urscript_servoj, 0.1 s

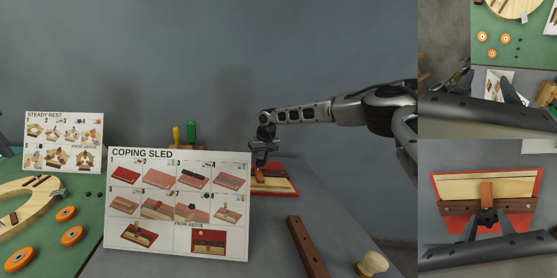R joints -66 135 40 71 119 -67 -158, 525 -381 101, 0 0 -100, 17 98 0, 43. L joints 130 53 -111 86 -68 104 -88, 449 320 324, 0 0 -100, 87 -50 0, 58. Torso joints 445. Base. Head -17 29. Camera 127 -27 485, 84 -26 -48, -30 -96 0
servoj([-1.1548, 2.3613, 0.6998, 1.2336, 2.0709, -1.1645, -2.7492]) # right
rq_move(156) # right
servoj([2.2693, 0.9273, -1.9333, 1.5063, -1.1798, 1.8101, -1.5389]) # left
rq_move(121) # left
set_torso([0.445])
set_base([0.000, 0.000, 0.0000])
set_head([-0.3003, 0.5037])

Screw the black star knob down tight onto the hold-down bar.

servoj([-1.1568, 2.3613, 0.6993, 1.2336, 2.0707, -1.1619, -2.7471]) # right
rq_move(179) # right
set_base([0.000, 0.000, 0.0001])
set_head([-0.2981, 0.5036])
